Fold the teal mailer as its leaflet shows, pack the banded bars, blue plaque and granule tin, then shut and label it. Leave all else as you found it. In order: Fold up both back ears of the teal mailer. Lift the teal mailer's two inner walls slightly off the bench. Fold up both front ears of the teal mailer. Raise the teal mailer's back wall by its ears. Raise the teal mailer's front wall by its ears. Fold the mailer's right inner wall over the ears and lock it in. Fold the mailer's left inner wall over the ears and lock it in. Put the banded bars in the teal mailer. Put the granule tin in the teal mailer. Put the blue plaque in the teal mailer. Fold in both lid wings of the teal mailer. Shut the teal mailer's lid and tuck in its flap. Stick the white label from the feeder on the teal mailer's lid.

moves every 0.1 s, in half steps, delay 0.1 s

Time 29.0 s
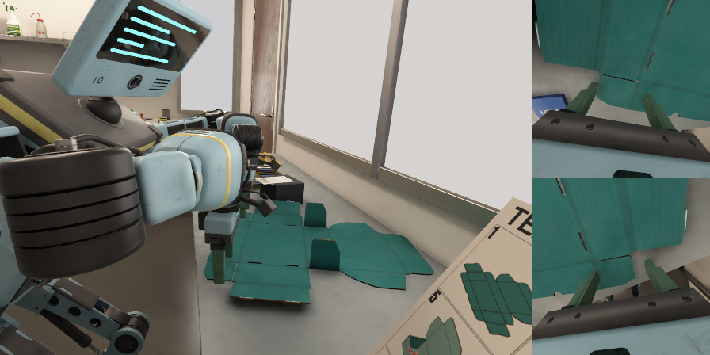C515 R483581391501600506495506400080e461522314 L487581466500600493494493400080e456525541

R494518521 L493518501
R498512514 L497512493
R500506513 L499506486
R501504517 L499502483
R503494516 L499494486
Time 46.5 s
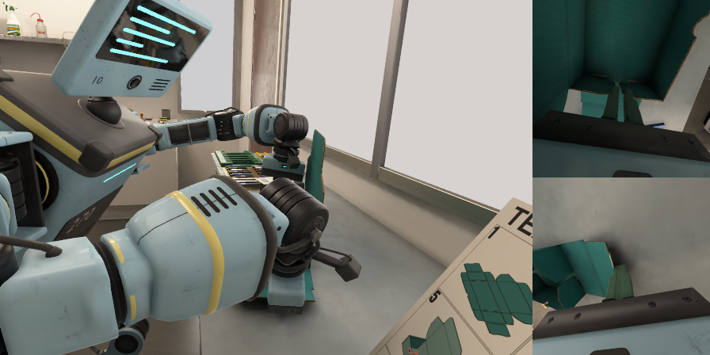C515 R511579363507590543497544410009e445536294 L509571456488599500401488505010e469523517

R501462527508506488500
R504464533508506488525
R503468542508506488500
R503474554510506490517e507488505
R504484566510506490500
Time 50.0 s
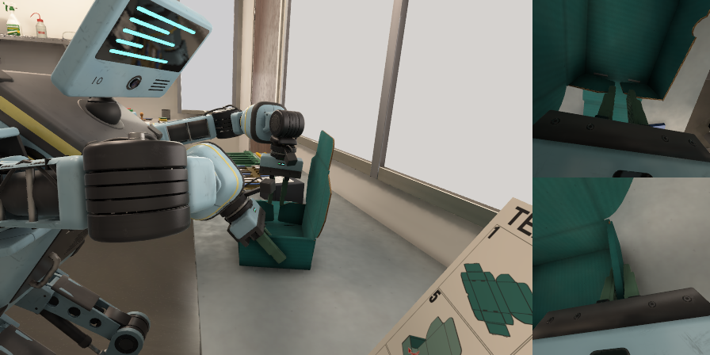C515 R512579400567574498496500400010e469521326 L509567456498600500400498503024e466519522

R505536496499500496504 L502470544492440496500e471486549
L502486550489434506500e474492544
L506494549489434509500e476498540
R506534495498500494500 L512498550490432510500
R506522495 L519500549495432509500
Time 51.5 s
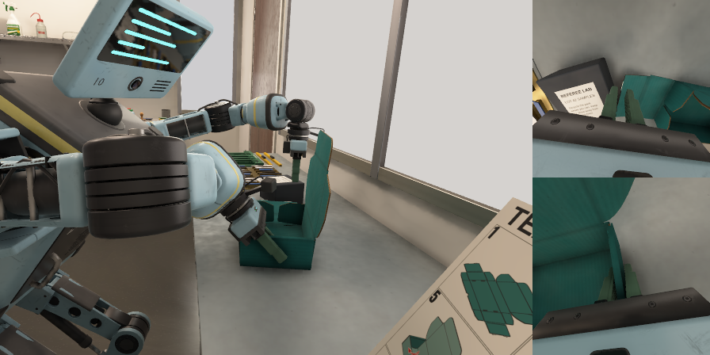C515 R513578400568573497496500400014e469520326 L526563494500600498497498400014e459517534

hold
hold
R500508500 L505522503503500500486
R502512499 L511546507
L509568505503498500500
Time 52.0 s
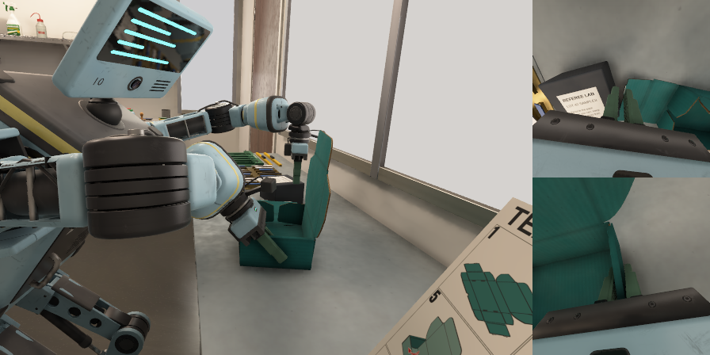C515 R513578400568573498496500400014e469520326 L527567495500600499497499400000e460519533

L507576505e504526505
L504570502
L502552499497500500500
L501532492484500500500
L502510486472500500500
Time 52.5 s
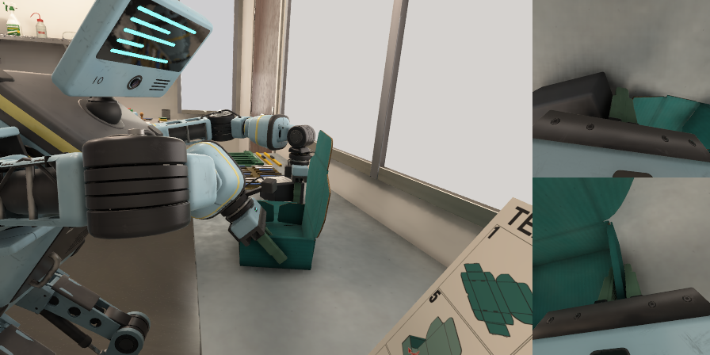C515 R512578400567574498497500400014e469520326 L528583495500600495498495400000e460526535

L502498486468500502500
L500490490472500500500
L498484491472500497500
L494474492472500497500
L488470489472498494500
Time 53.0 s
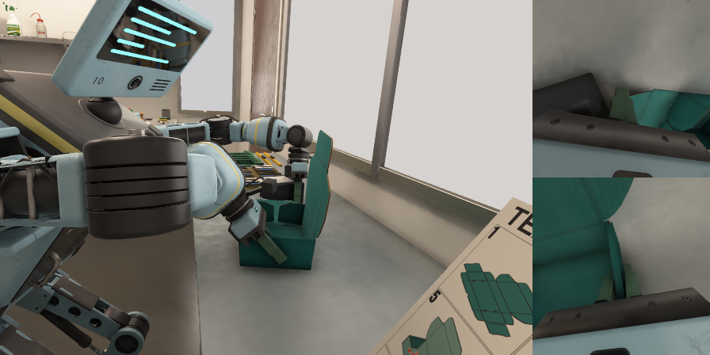C515 R512578400567574498497500400014e469520326 L528580491501595469497469405000e457531540

L483468485474494490518
L475464479479494486500e461498541
L470462473482494484540e460492540
L465468469483492485536
L462478466484492490534
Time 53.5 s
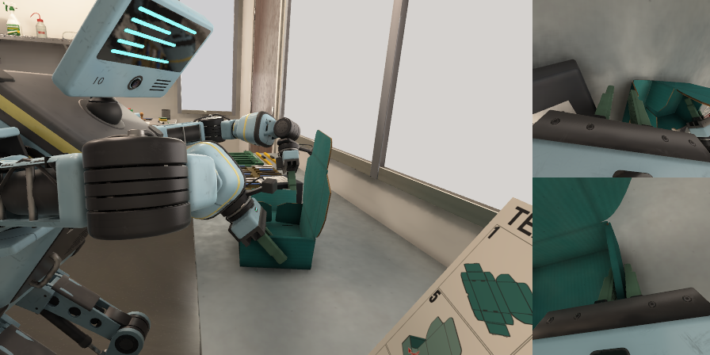C515 R512578400567574498497500400014e469520326 L523571485515586452497452412041e447531550

L462488453487494493500
R502508499 L463496438489494496500
L473496425492496496500
L483500419496500498494e525488477
L492502419506502501500
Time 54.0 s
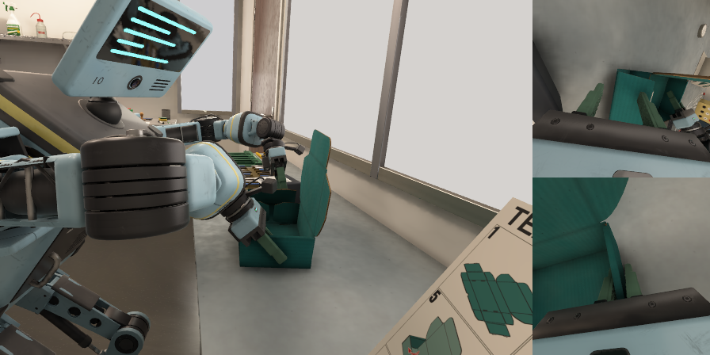C515 R512578400567574499497500400014e469520326 L515568468522581446498445417054e447531551

L497502426516500500495
L499504444526500500500
L497512458534502501497
L495520465540502501500
L496524470541500503496
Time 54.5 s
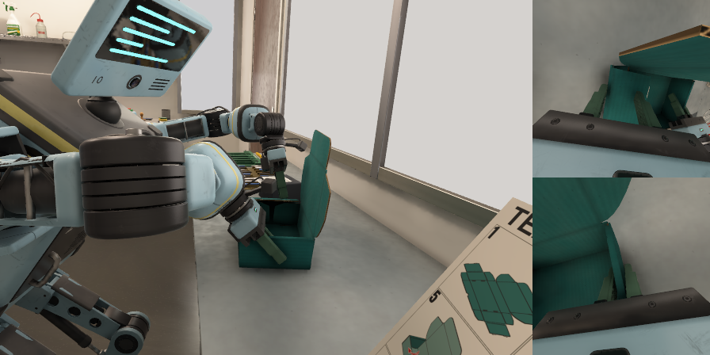C515 R512578400568574498497500400014e469520326 L515566456523592468497468405048e458521537

L496528475539500504500e534462431
L496532483537500501494e528468436
L497540493531498491500
L497548503524498478491
L498554510513498472500
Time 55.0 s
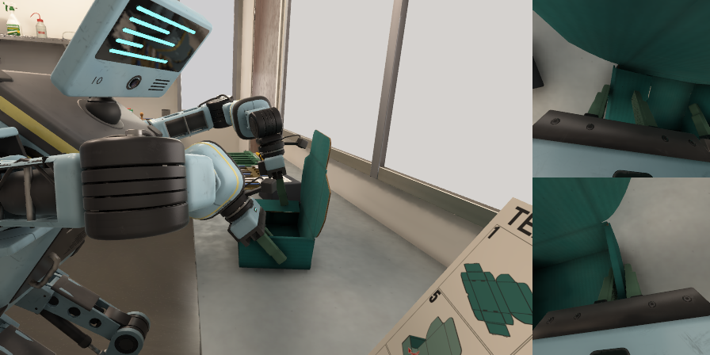C515 R512578399568574498497500400014e469520326 L515567453535594498497499400032e463511524

L499562511502498470490
L500568513497500471500
R506504501500500500500 L506504501500500500500
L507506499499500511500
hold
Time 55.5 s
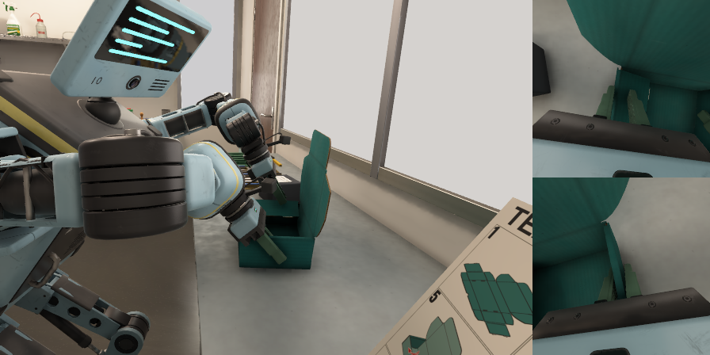C515 R513578399567574498497500400014e468520326 L516566453552585500497502400023e461510526

hold
L498512501500500503503
hold
L500508503
L500500503500500503524
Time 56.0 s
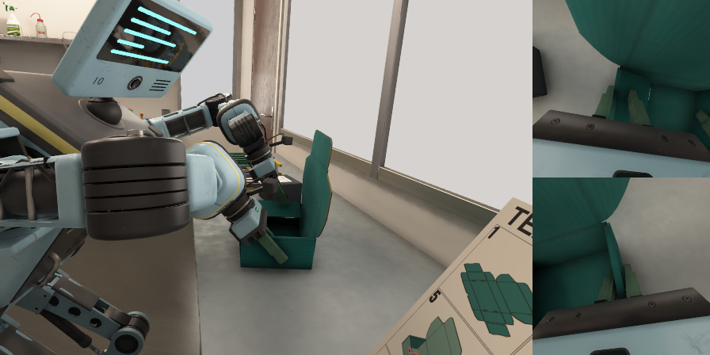C515 R513578399567574498497500400014e469520326 L516567453552585499497501400026e461511527

hold
L501500502
R500504500500500500500
hold
L497508500498496504500
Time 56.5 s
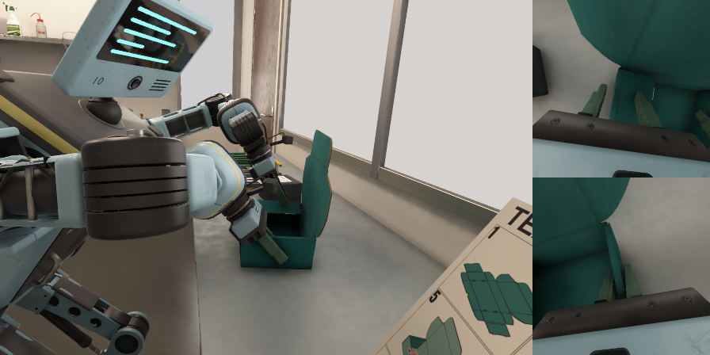C515 R513578399567574498497500400014e469520326 L516566454551586499497500400050e461511527

L490518500492490509496
L486524498489492512500
L487524497493496511500
L492518496499500508500
hold
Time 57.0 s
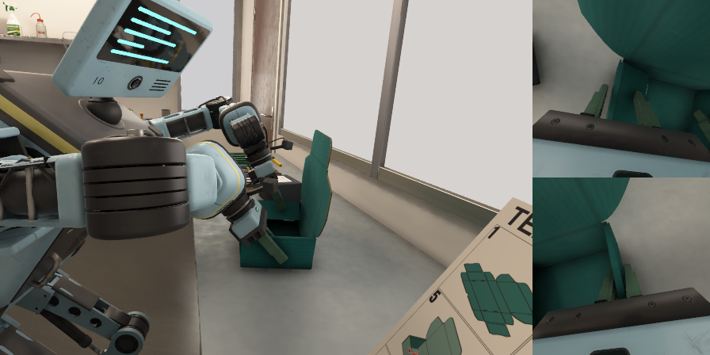C515 R513578400567574498497500400014e469520326 L513570453544589496503494400046e462513528

L500504500
hold
hold
L501504502503500500493
R502506499 L500512503507500497500
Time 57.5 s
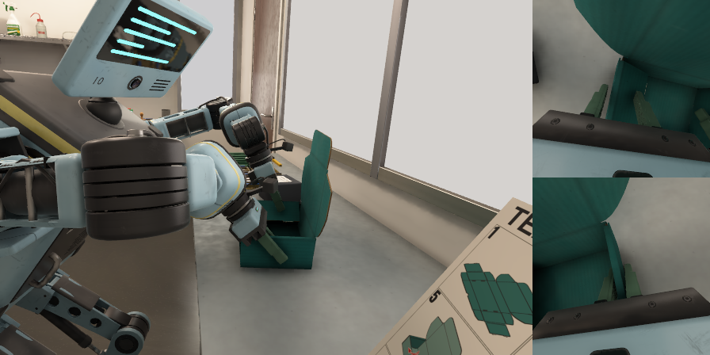C515 R513578400567574498497500400014e469520326 L513571453544590497502495400040e462513527

R502508499 L500520503512498493491
L501524504508498488500e504498492
L501522507505500483490e500502500
R502508499 L500518510502500480500e498506507
L500516510501500479490e498508510
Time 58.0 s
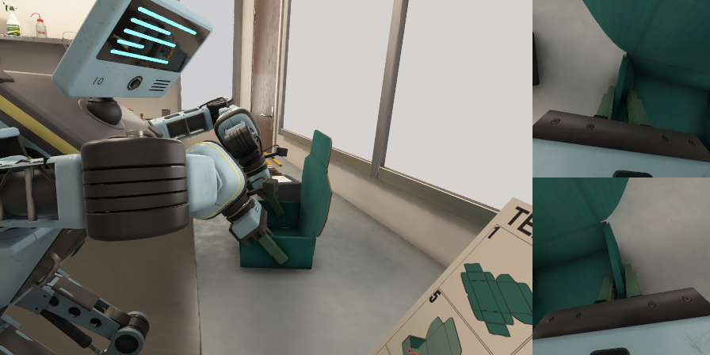C515 R513578400567574498497500400014e469520326 L513575454555583502503500400023e462514527

L502516512501500476491e498508510
L503520516503498475490
L503524516504498486490
R502508499 L504526517506498498490
hold
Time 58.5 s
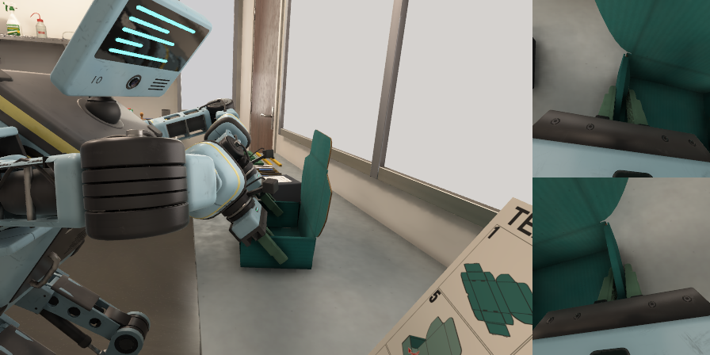C515 R513578400567574498497500400014e469520326 L513575454569572499501498400020e462515529

L504528517507496505500
R502514499 L504538517
R502518499 L504550517
R502528499 L504562517
R502536499 L504568517508496509490
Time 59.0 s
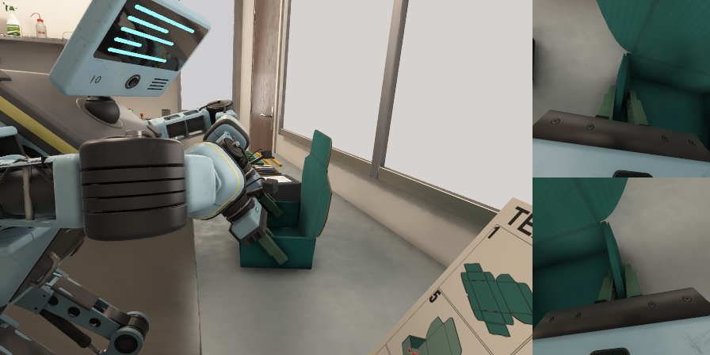C515 R513578400567574498496501400014e469521326 L513576454571570499501497400022e462517529

R502538499 L504564520509496511490
L504554520507496512490
L504550520507496512490
hold
hold
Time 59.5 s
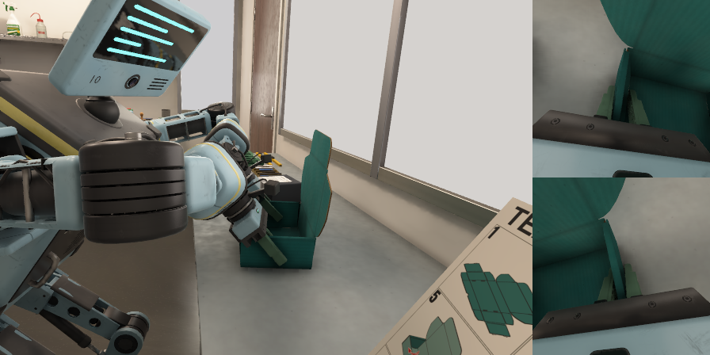C515 R512579400565576498496501400014e469521326 L513578454571570499501497400023e463518529

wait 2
R504528499 L502546522
R504512499 L502530522
R506498498 L502514522e497486497
R506494498 L504510520e499490496
R505496496 Le500494497
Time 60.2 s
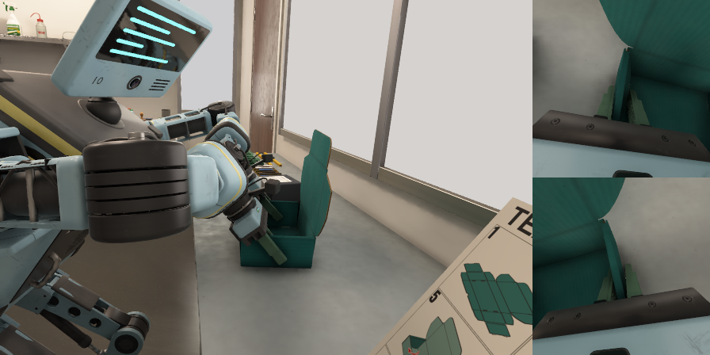C515 R513579401565576498497500400015e469521326 L513578455569572499502497400022e462517529

hold
L502510512
L502510509507498502510
L500508503507498505508
L498508494504498512500
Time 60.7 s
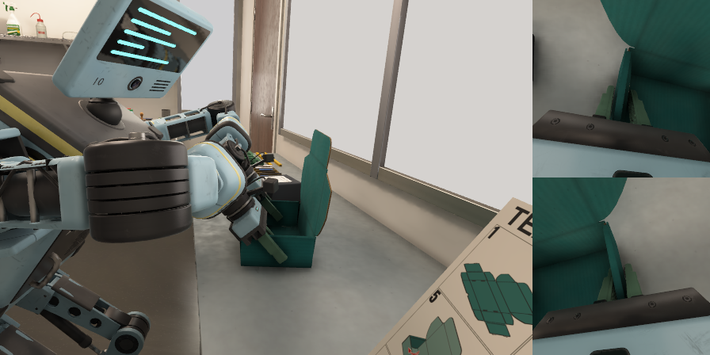C515 R513578400567575498497500400015e469521326 L513579456568574501502499400030e462516528

L497508493502498522500
L493512495502500532500
L492514499500500536500
L490512500498500535477
L494508505499500524500
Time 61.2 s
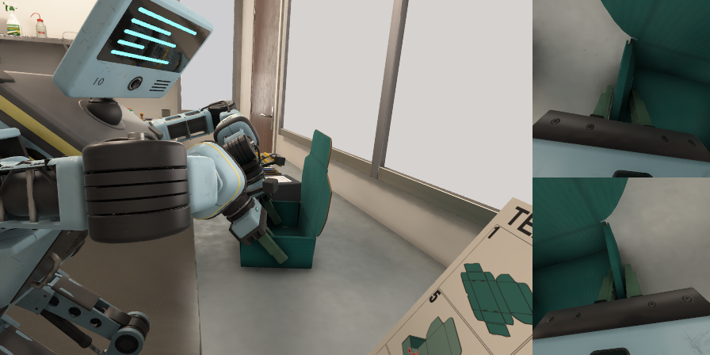C515 R513578400567574498497500400014e469521326 L511581454546589501503500400023e463516526

L496506508
L498506510
L499502508
L500502510e495494507
L502500509
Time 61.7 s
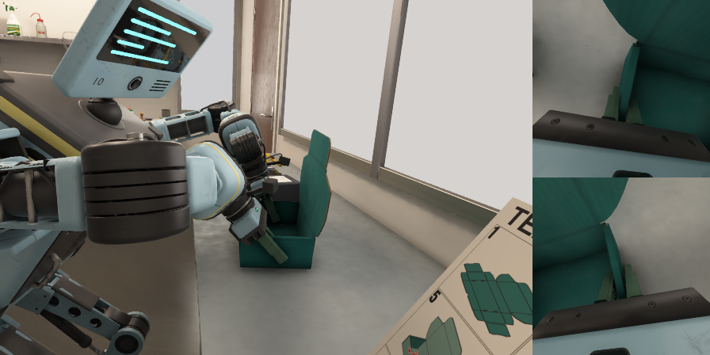C515 R513578400567574498497500400014e469521326 L510581456542591501503500400009e463516528

hold
L501500504
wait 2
R502508496 L500502503500500500503
R502510496 L501502502500500497500
R502512496 L504498502500500487500
L507494499500500477500
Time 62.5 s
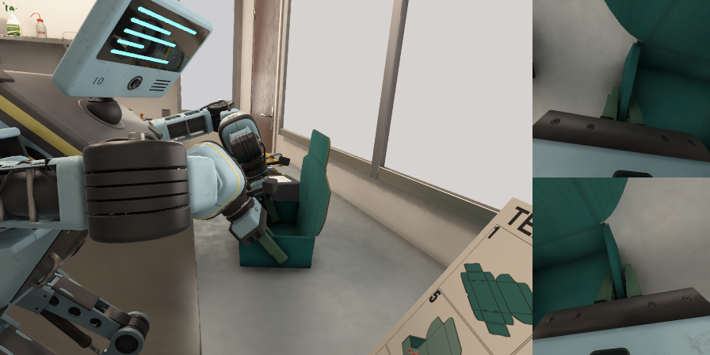C515 R513578400567574498497500400014e469521326 L510581456543590502503500400012e462516528

L510492500500500472500
L511492501502500470500
L510492502502500470500
L508492501501500476500e500498497
L506496501500500484500e501496494
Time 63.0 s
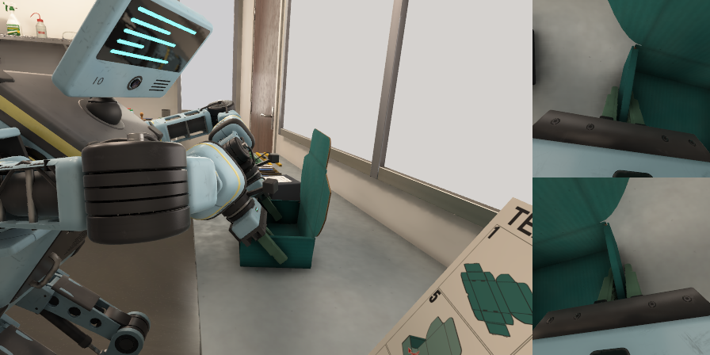C515 R513578400567574498497500400014e469521326 L512579456565576502502500400012e462516529

hold
hold
L500502500500500500495
hold
hold
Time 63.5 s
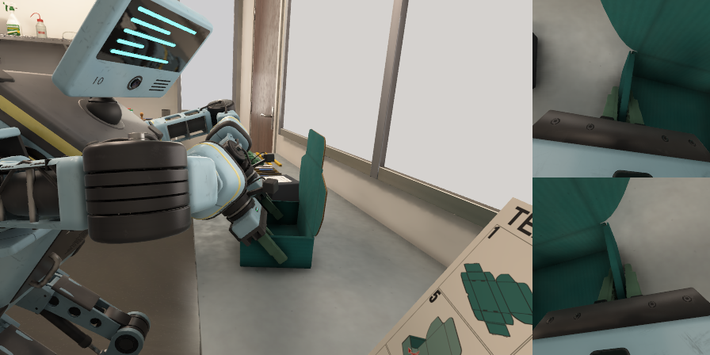C515 R513578400567575498497500400014e469521326 L513578456568573502502500400009e462516529

hold
L501502502500500500497
L501502502500500500504
L501504502
R502512496 L501512502
R502518496 L501524502
R502526496e504506505 L501534502
R502534496 L500544503501500502500
R502536496 L503542503
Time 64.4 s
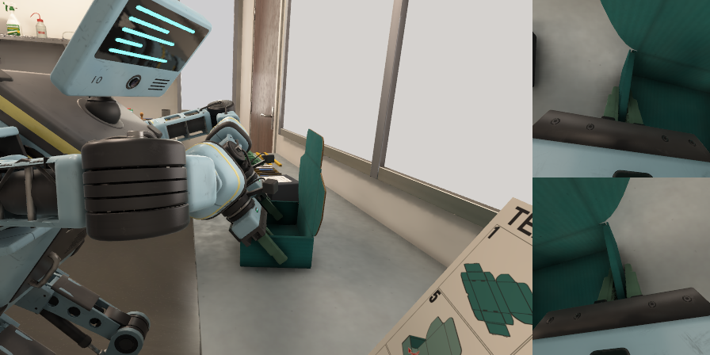C515 R513579400567575498497501400014e469521326 L513579456568574502503500400010e462516528

L503540503
hold
L504536502502500496510
L504536502502500496505
hold
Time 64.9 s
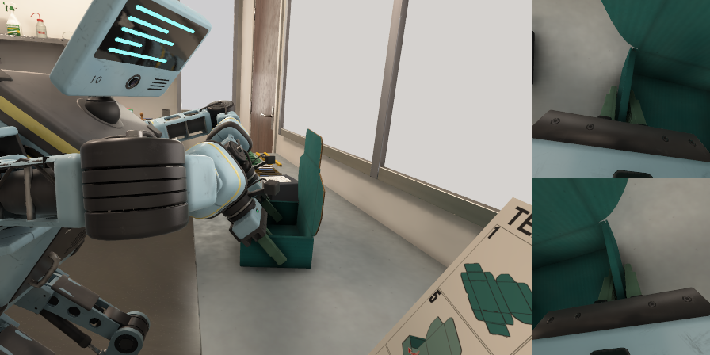C515 R512579400565576499497501400014e469521326 L512580456566575502503500400015e462517528

hold
R506528495 L505530503
R506512495 L505514503
R506496495 L505498503
R506494495 L505494503
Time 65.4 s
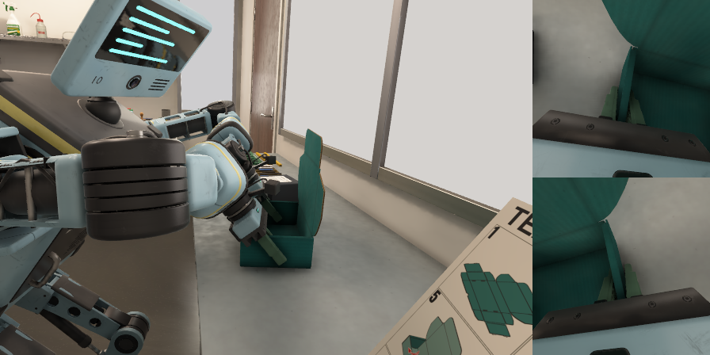C515 R512579400564576498497500400014e469521326 L512580456565576502503500400014e462517529

hold
hold
hold
R502498499500500497520 L501498502500500497519
R502492499 L500494500500500500500
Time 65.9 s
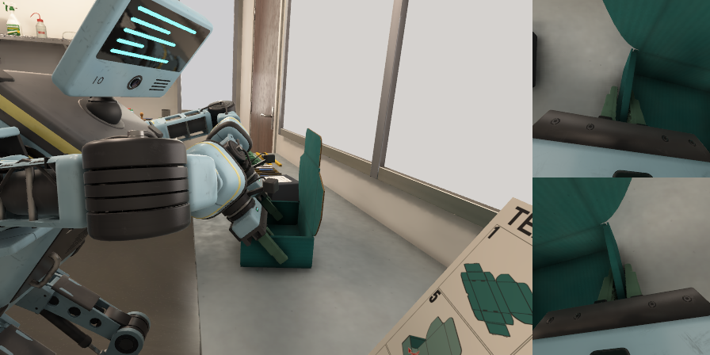C515 R513578400567574498497500400021e469520326 L513579456567574502503500400015e462516529

R497484500499494506500 L496486501499500508500
R493480501500488513500 L492480499500500516500e493478501
R496486501500490510500 L492486499500500513500e495480497
R499496498 L496494498
R500500500501500502500
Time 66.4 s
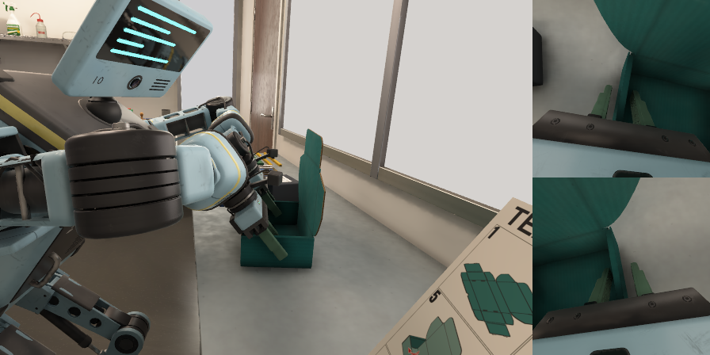C515 R512575399562578502503500400034e467519323 L511575456561579502503501400034e461513529

hold
L500502500
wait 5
R500502500
hold
hold
hold
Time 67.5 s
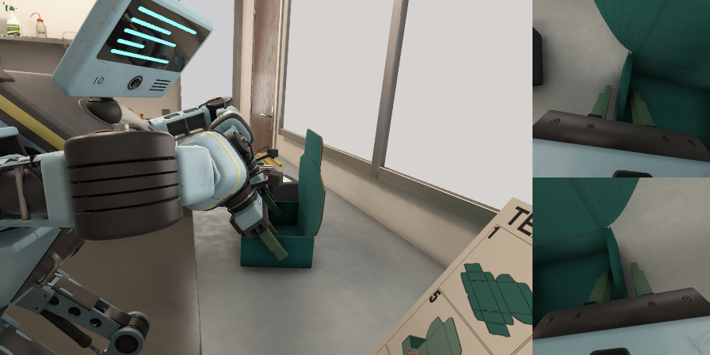C515 R512575400562579502502501400034e467519323 L512575456561579502503501400034e461513529

R490476503498500501500 L483476498498500501503
R478450505498498507540e491464505 L469452500499498506528
R473432496498498520540e482454494 L462432507498496522500
R479428474498500530537e475460482 L462430520498496542500e481486521
R496450441499500527500e466484455 L466450548494492553500e479510535
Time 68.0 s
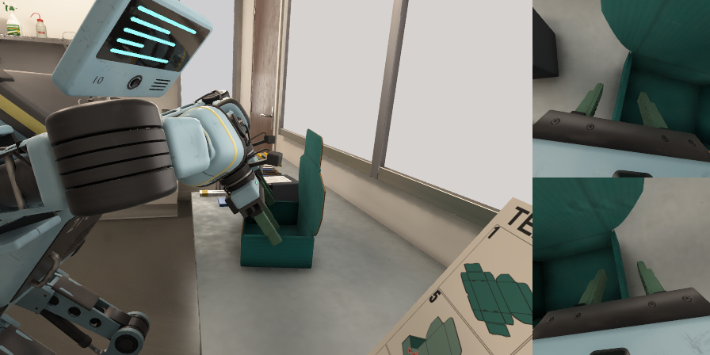C515 R507562398552586501503499400070e463511322 L504562458548588502505500400062e457508532

R515478413500500516500e459508436 L466480576493488555500e474518547
R524496399e454520427 L454498589495490542500e460518558
R525498397500500503500e453522432 L438506589498494530500e447520568
R532500402e458524444 L425508586498494520500e437522571
R545500412500500503500e469520461 L423508583500496513500e428524571
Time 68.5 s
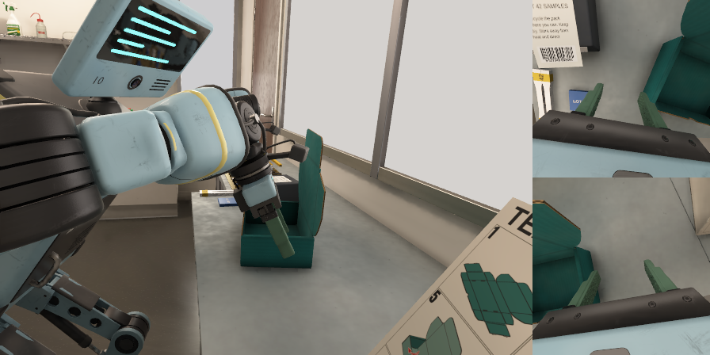C515 R513559372545589502504500400078e451515304 L490561480515599501514499401062e445513548

R569504439e497514493 L422510581500498510500e422526568
R590506466e525508521 L422510581499498511500e418534564
R602508487498500501500e543504540 L422510581499496511500e416546558
R606508497e550506552 L422512581500496510500
R605508500e551504559 L423510580500496510500
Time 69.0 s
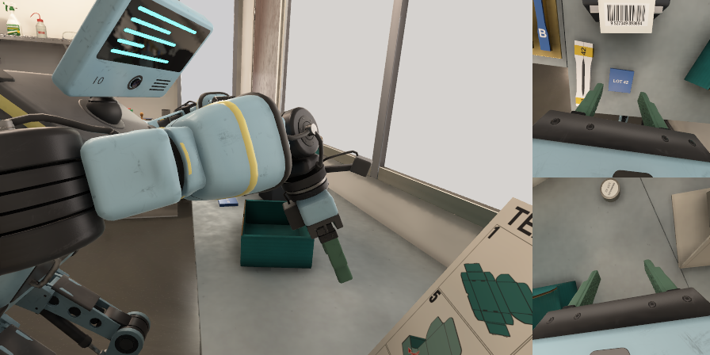C515 R537560363543590501504500400078e457518310 L469563502507600500516499401062e422523565

R605506500500500500500 L427508575500498510500
R602506500 L438506563499498508500
R598506501 L452506549501498507500
R584506502 L474504529
R564504503500500500500 L490502510
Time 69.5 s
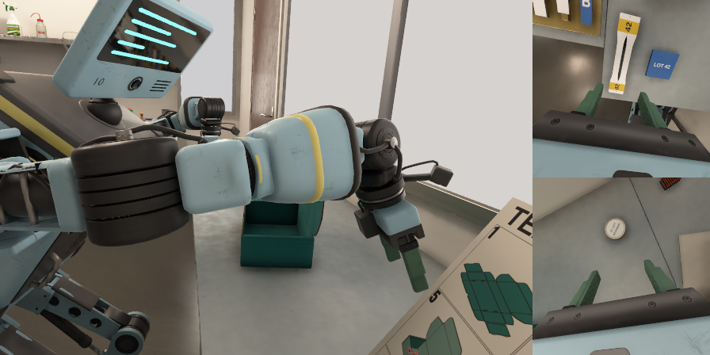C515 R563562362542591502504500400078e470521329 L455564516501600500518500402062e403532570

R535504502
R513502503499502498500 L500500500
hold
hold
hold
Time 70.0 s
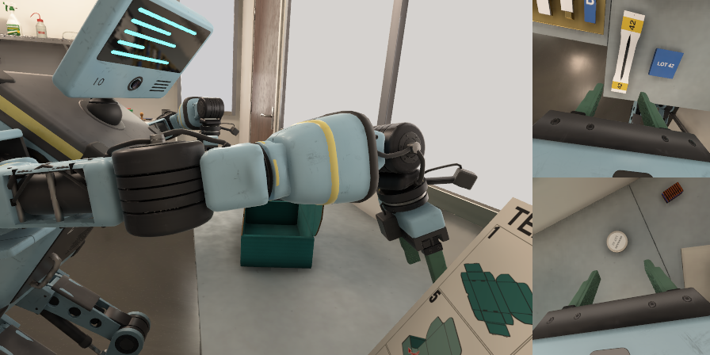C515 R567562362542591501503499400078e473522334 L454564517500600500518500402062e403532571

hold
R501498502
hold
R501498502
hold
hold
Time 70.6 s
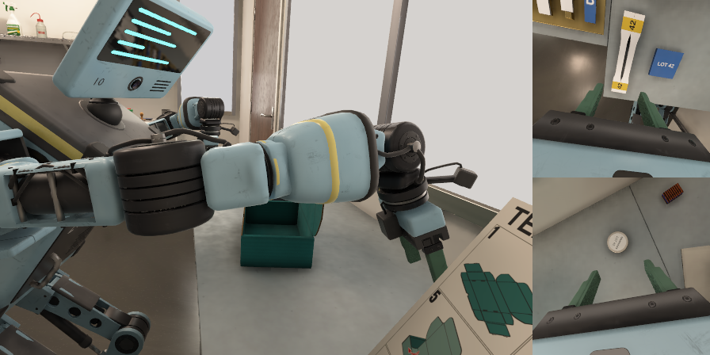C515 R567562362542591501503499400078e473522335 L454564517500600500518500402062e403532570

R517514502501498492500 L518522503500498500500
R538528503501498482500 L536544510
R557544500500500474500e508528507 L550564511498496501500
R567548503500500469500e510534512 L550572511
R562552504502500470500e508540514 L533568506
